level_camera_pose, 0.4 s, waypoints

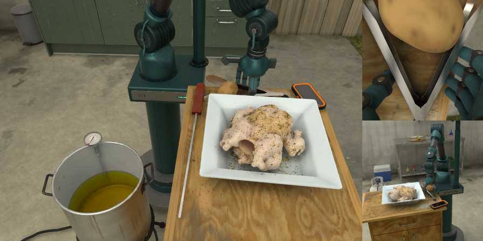R 218 642 857, -3 100 4, 7 -4 100, 72, tips 0 -47 144, 35 53 146, 12 46 146, -12 41 146, -35 43 146. Camera 1534, -2 67 74, 100 3 0
R554660464497600504507496600072t500500500i500500500m500500500r500500500l500500500

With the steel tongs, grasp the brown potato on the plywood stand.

R557660464497600504507496600055t500513499i500488500m500493500r500498500l500499500
